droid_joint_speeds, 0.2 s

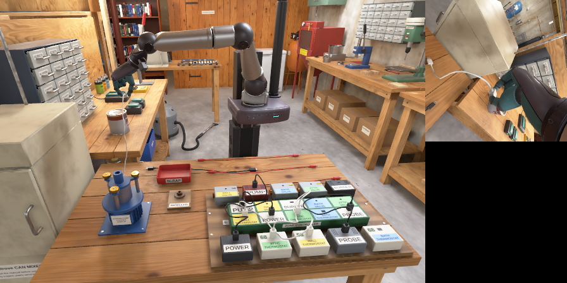R joints 35 46 -63 68 22 48 -5, 217 -616 382, -35 -5 -94, 8 -100 2, 5, tips 15 33 124, 16 60 125, 6 45 62, -10 42 56, -22 41 51. Torso joints 774. Base. Camera 1284 -422 670, -88 14 -45, 16 99 -1

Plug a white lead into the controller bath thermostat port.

[-0.50, -0.07, -0.11, 0.14, -0.05, 0.07, 0.43, 1.00, 0.000, 0.000, 0.000, 0.000, 0.000, 0.000, 0.000, 0.000, 0.000, 0.000, 0.000, 0.000, 0.000, 0.000, 0.000, 0.000, 0.000, 0.000, 0.00]
